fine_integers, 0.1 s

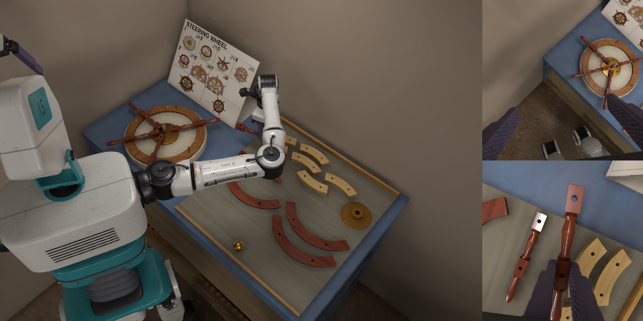R 267 -664 119, 0 0 -100, 64 -77 0, 19. L 417 52 529, 27 -25 -93, -23 -95 19, 128. Base. Camera -639 -185 1311, 55 -24 -80, -39 -92 0
26723,-66402,11868,29549,10592,66,1915,41650,5159,52935,28704,-2987,4415,12800,0,0,0

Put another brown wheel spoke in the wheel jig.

31817,-62794,13068,27792,14604,71,15,41699,5154,52929,28700,-2988,4406,12800,2,3,4
